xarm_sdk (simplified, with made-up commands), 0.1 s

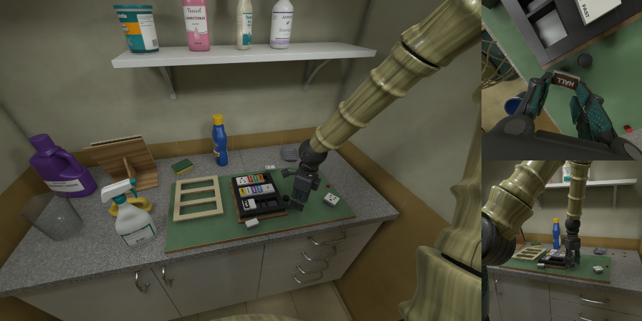R 554 -372 74, -1 1 -100, 66 -75 -1, 44. Base. Head -15 38. Camera 136 -24 657, 76 -21 -61, -27 -96 0
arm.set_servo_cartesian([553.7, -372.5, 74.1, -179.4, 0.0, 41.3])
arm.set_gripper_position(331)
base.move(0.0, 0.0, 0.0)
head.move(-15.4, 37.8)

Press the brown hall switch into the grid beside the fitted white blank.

arm.set_servo_cartesian([553.2, -367.7, 114.7, -179.4, -0.1, 32.3])
arm.set_gripper_position(257)
